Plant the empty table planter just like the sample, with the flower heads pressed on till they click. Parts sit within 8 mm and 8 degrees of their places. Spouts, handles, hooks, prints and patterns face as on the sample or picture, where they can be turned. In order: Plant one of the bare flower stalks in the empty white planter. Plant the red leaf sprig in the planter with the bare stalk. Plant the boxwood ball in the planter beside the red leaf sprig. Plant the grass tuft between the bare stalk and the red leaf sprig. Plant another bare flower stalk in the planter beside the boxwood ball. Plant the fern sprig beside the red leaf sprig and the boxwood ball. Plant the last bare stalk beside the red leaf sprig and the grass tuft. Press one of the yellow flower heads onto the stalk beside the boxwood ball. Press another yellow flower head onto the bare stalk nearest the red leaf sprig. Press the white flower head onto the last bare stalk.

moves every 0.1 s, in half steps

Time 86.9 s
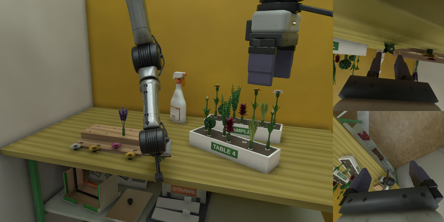C517 R548522365500600500437500422094e471455350 L495606464508558581401500510034e483523486

L497538501
L498530499
L500518500
hold
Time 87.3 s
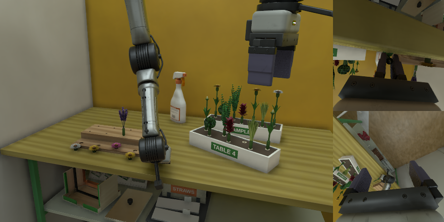C517 R548522365500600500437500422094e471455350 L495611464508557581401500510014e482523479

hold
hold
hold
hold
L501476498496502500500
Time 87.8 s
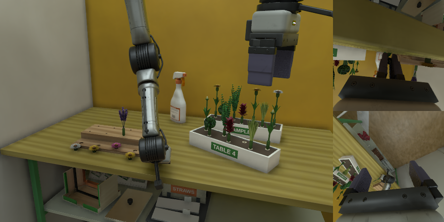C517 R548522365500600500437500422094e471455350 L495611464508558581401500510009e482523479

L501450498490504501500
L506426501483504502500
L508412498478506502500
L515402492476508503500
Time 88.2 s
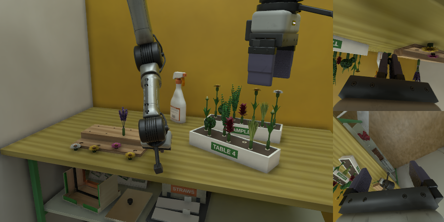C517 R548522365500600500437500422094e470455350 L496598463510567574401500514009e485523498

L521396491475508505500
L533396489472508505500e544474569
L543398484472510505500e574462556
L555404482472510505500e582460542
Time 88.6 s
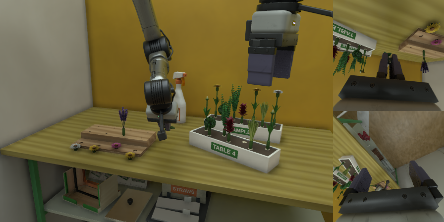C517 R548522365500600500437500422094e470455350 L502577461513580558402501520009e494517512

L565410476471508507500e568462534
L573422474472508510500
L584432470473508508500
L592440473471510507500
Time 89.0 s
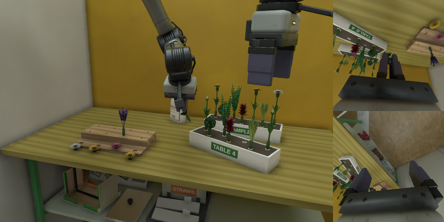C517 R548522365500600500437500422094e470454350 L517560455511591540403500526009e507510518

L595444476471510507500
L597444484473510508500
L596444495472508510500
L593442509472508510500
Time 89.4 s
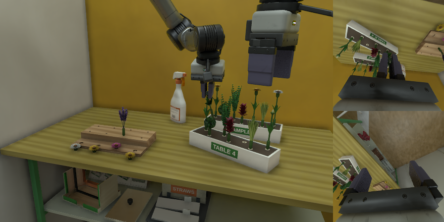C517 R548522365500600500437500422094e470455350 L537548452507598520406500533009e517501523

L590442523472508510500
L585442537472508510500
L579444547474510511500
L573446558474510511500
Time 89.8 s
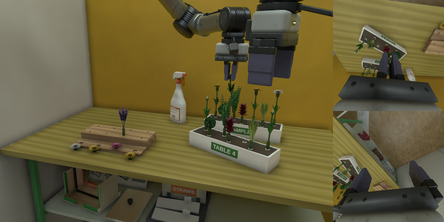C517 R548522365500600500437500422094e470454350 L555536459500600500408500539009e523489534

L570450565474508511500e504436564
L566468572473508513500e496444557
L565490574475508513500e492458544
L559526564475508512500
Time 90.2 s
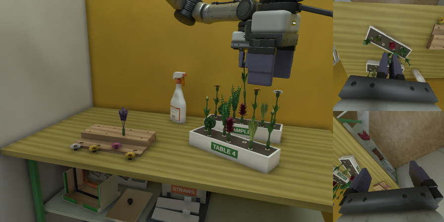C517 R548522365500600500437500422094e470455350 L569529473490598481411500545009e523477546

L546562550475508512500
L528592533475510513500
L515604519476510514500
L505596507480508512500
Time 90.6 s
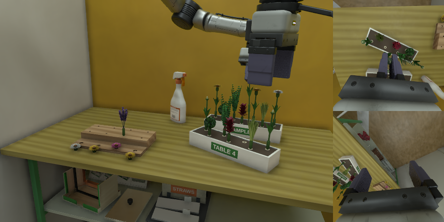C517 R548522365500600500437500422094e470455350 L576545481479591465414500550009e521483543

L500584500484506509500
L498562499489504508500
L496542498
L498520499
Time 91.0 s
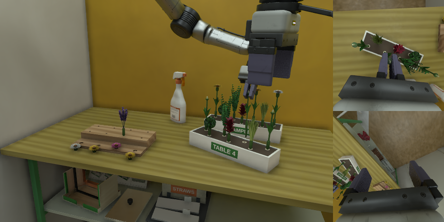C517 R548522365500600500437500422094e471454350 L576558481473586458415500553009e520491536

L500508500
hold
hold
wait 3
L499504502
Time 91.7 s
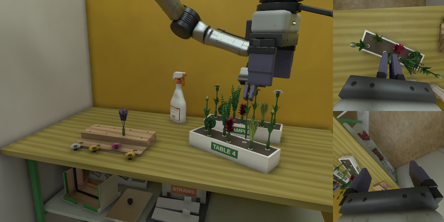C517 R548522365500600500437500422094e471455350 L576559481473587458415499553009e520491535

L499510502
L496512503
L497512501
L499510502
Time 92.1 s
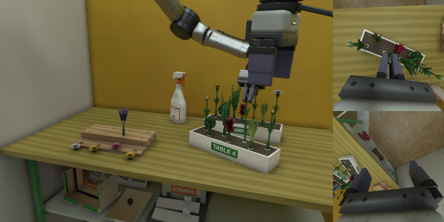C517 R548522365500600500437500422094e470454350 L576562482473587458415499553009e520492535

L499508497
L497506496
L497506496
L500510500
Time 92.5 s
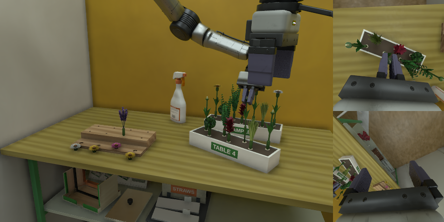C517 R548522365500600500437500422094e471454350 L575563481473587458415499553009e519493534

L502510501
L500508500
hold
hold
hold
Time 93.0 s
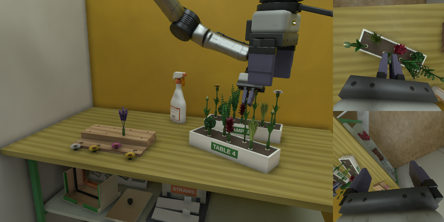C517 R548522365500600500437500422094e471454350 L575564481473587458415499553009e519493533

hold
L501510498499500502500
L503518499
L502524496501500503500
L501526498
